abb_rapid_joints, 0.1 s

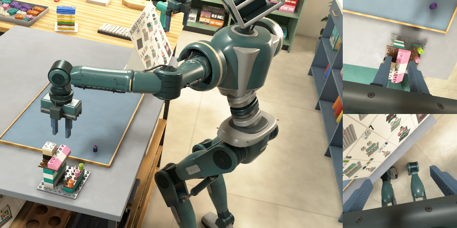R joints 116 26 -91 98 -66 97 -106, 411 -67 248, 0 0 -100, 0 -100 0, 110. L joints 53 117 -62 72 -74 89 78, 172 728 165, 0 1 -100, -87 -49 -1, 32. Torso joints 316. Base. Camera -687 1328 979, 49 -66 -57, -74 -66 13
T_ROB_R: MoveAbsJ [115.5,26.0,-91.1,98.3,-65.7,96.6,-106.4], vmax, fine, tool0;
T_ROB_R: g_MoveTo 110.0;
T_ROB_L: MoveAbsJ [53.2,116.5,-62.3,71.8,-73.8,88.6,78.4], vmax, fine, tool0;
T_ROB_L: g_MoveTo 31.6;
Set_torso [315.6];
Set_base [0.0,0.0,0.0];

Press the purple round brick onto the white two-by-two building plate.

T_ROB_R: MoveAbsJ [115.4,26.0,-91.1,98.5,-65.8,96.4,-106.4], vmax, fine, tool0;
T_ROB_L: MoveAbsJ [56.5,121.8,-69.2,87.8,-72.7,82.5,87.3], vmax, fine, tool0;
Set_torso [316.9];
